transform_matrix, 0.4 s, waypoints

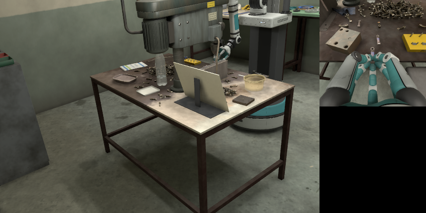R 578 22 28, 87 0 -49, -40 -59 -70, 7, tips 0 -13 145, 12 -3 146, 7 9 146, -6 8 147, -11 -3 147. Base. Camera 2238 1587 728, -51 -75 -42, -79 60 -9
matrix: 0.289 -0.399 0.870 0.578 -0.810 -0.587 0.000 0.022 0.510 -0.704 -0.493 0.028; gripper: 0.007; thumb: 0.000 -0.013 0.145; index: 0.012 -0.003 0.146; middle: 0.007 0.009 0.146; ring: -0.006 0.008 0.147; little: -0.011 -0.003 0.147
base: 0.000 0.000 0.000

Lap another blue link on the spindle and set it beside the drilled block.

matrix: 0.293 -0.399 0.869 0.578 -0.807 -0.591 0.000 0.023 0.513 -0.701 -0.495 0.025; gripper: 0.000; thumb: -0.002 -0.008 0.143; index: 0.002 0.002 0.139; middle: -0.005 -0.004 0.135; ring: 0.001 -0.004 0.139; little: 0.006 0.006 0.136
